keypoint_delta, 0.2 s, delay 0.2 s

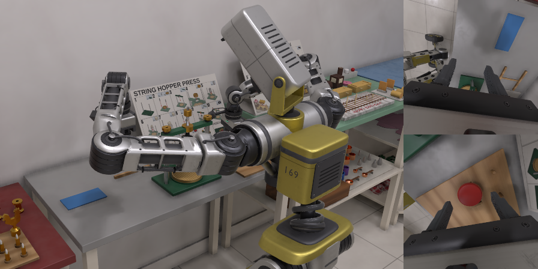R 138 788 1621, -1 100 0, -40 0 92, 80. L -226 623 1237, 0 100 0, -61 0 79, 59. Base. Camera 854, 1 42 91, 100 -3 0

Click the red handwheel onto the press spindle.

R496532497502499500503500501 L500500500500499500500499500
